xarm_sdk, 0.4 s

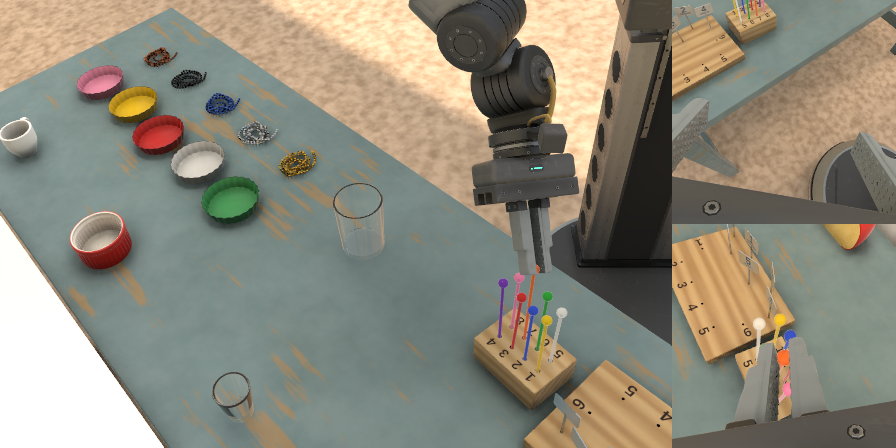R 549 -343 194, 73 11 -67, 40 -87 30, 10. L 445 29 288, 7 -73 -68, -99 3 -14, 110. Camera 1066 -449 834, -66 -15 -73, -9 99 -12
right.set_servo_cartesian([548.9, -342.7, 193.9, 156.2, -42.9, 41.2])
right.set_gripper_position(76)
left.set_servo_cartesian([444.7, 28.6, 287.8, -168.6, -46.4, -100.0])
left.set_gripper_position(850)

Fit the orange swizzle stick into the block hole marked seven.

right.set_servo_cartesian([548.5, -342.6, 187.4, 156.2, -42.9, 41.2])
right.set_gripper_position(0)
left.set_servo_cartesian([444.9, 28.6, 287.8, -168.6, -46.4, -100.0])
